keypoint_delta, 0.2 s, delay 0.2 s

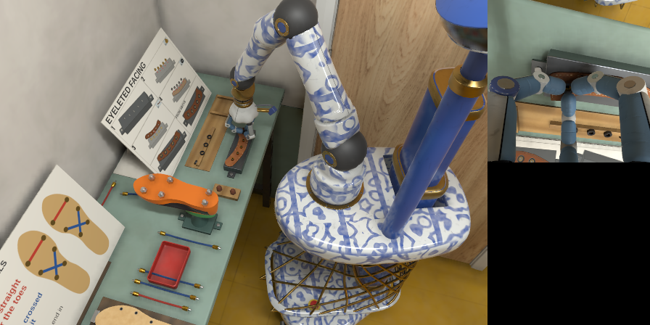R -31 1141 942, 0 100 0, -58 0 -81, 9, tips 0 -13 133, 11 6 133, -11 6 133. Base. Camera 1178, -2 81 58, 100 3 0

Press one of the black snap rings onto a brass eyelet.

R500504500495500492506500508t500511492i487492489m513493489
